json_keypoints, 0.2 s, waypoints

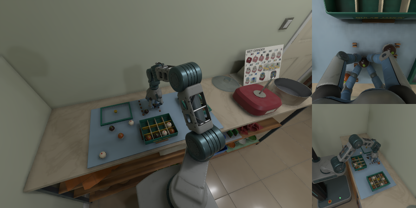R 615 -26 42, 0 0 -100, 69 72 0, 29, tips 0 -23 158, 24 0 158, 0 24 158, -24 0 158. Base. Camera 17 140 704, 66 -20 -73, -29 -96 0
{"arm": {"points": [615.2, -26.4, 161.7, 598.4, -44.0, 41.7, 632.3, -8.8, 41.7], "thumb": [0.0, -23.4, 157.8], "index": [24.2, 0.0, 157.8], "middle": [0.0, 24.4, 158.0], "ring": [-24.3, 0.0, 157.6]}, "base": [0.0, 0.0, 0.000]}

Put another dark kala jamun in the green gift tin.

{"arm": {"points": [615.4, -26.5, 166.5, 603.9, -38.4, 46.5, 627.0, -14.4, 46.5], "thumb": [0.0, -20.5, 155.8], "index": [19.3, 0.0, 155.8], "middle": [0.0, 19.5, 155.9], "ring": [-20.7, 0.0, 155.6]}}
